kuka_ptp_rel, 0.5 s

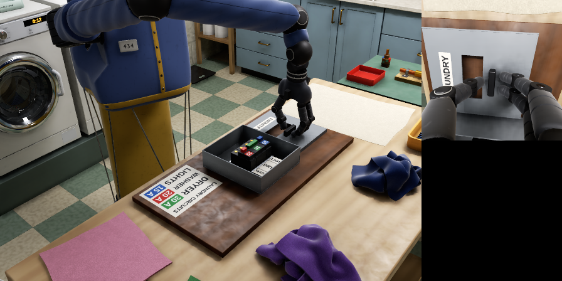R joints 112 -14 -107 83 -71 27 163, 642 338 55, -6 -2 -100, 91 40 -6, 29, tips 0 -26 176, 15 25 178, -15 25 178. Torso joints 592. Base. Camera 1712 -386 808, -79 32 -53, 41 91 -5

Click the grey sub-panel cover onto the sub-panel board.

PTP_REL {A1 -0.03, A2 0.06, A3 -0.03, A4 0.02, A5 0.00, A6 -0.04, A7 -0.05}
GRIP(20.3)
SET_thumb({thumb_x 0.0, thumb_y 5.1, thumb_z 0.6})
SET_index({index_x 0.0, index_y -4.4, index_z -0.1})
SET_middle({middle_x 0.0, middle_y -5.1, middle_z 0.4})
